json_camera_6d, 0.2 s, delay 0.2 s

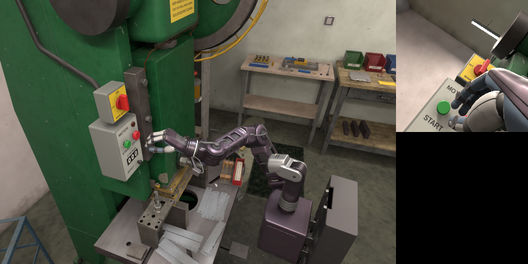R -152 46 815, -93 25 28, -36 -78 -50, 8, tips 13 29 104, 20 50 105, 5 49 105, -9 33 55, -18 32 50. Base. Camera 1866, 0 -82 -57
{"arm": {"position": [-0.152, 0.046, 0.815], "rotation": [-0.093, 0.567, -0.818, -0.363, -0.784, -0.503], "gripper": 0.008, "thumb": [0.013, 0.029, 0.104], "index": [0.020, 0.050, 0.105], "middle": [0.005, 0.049, 0.105], "ring": [-0.009, 0.033, 0.055], "little": [-0.018, 0.032, 0.050]}, "base": [0.000, 0.000, 0.000]}

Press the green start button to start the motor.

{"arm": {"position": [-0.202, 0.051, 0.813], "rotation": [-0.134, 0.563, -0.815, -0.308, -0.806, -0.506], "gripper": 0.008, "thumb": [0.013, 0.029, 0.104], "index": [0.020, 0.049, 0.105], "middle": [0.005, 0.050, 0.105], "ring": [-0.009, 0.033, 0.055], "little": [-0.018, 0.032, 0.050]}, "base": [0.000, 0.000, 0.000]}
